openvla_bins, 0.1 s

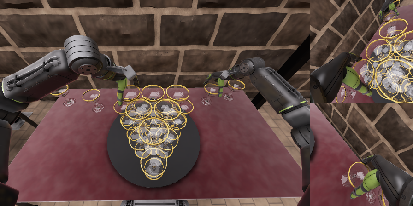R 329 -81 680, 0 67 74, -36 -69 63, 96, tips 15 -12 123, 24 106 124, 6 106 126, -10 40 66, -21 39 60. L -101 -40 471, -1 67 75, -41 68 -61, 96, tips 15 13 123, 24 -104 125, 6 -106 126, -10 -40 66, -21 -39 59. Base. Head 0 48. Camera 546, 0 -67 -74

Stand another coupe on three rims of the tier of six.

128 128 128 128 128 128 255 128 133 129 127 122 129 128 122 127 128 128 128 128 128 128 128 128 128 128 128 128 255 128 128 128 128 128 128 128 128 128 128 128 128 128 128 128 128 128 128 128 128
